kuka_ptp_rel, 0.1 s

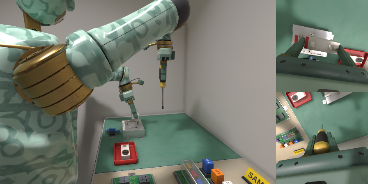R joints 130 9 -112 65 -89 109 -125, 555 -55 309, -4 2 -100, 65 76 -1, 29. L joints 83 34 -76 110 100 -104 -107, 504 95 123, 24 -16 -96, -55 -84 0, 92. Torso joints 281. Base. Camera 11 -555 388, 61 77 -19, 78 -63 -3

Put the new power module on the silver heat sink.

R: PTP_REL {A1 0.05, A2 0.03, A3 0.03, A4 0.12, A5 0.00, A6 -0.02, A7 0.10}
R: GRIP(0.3)
L: PTP_REL {A1 0.01, A2 0.06, A3 0.00, A4 0.11, A5 0.00, A6 -0.01, A7 0.06}
L: GRIP(81.5)
SET_base({forward 3.6, left 7.6, turn_left 0.73})
